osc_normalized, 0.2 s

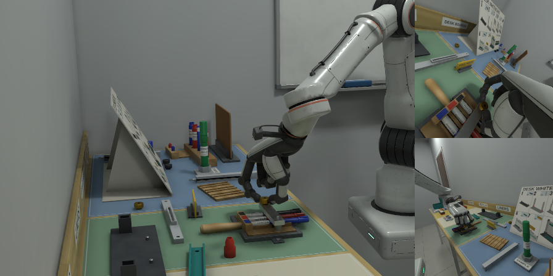R 477 186 40, 1 0 -100, 37 -93 0, 2, tips 12 49 155, 37 81 157, 9 63 98, -14 59 88, -31 58 80. Base. Camera 683 1458 483, -5 -98 -21, -100 6 -3

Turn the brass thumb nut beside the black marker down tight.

[0.000, 0.000, 0.000, 0.000, 0.000, 0.000, 1.00, 0.000, 0.000, 0.000, 0.000, 0.000, 0.000, 0.000, 0.000, 0.000, 0.000, 0.000, 0.000, 0.000, 0.000, 0.000, 0.000, 0.000, 0.000]
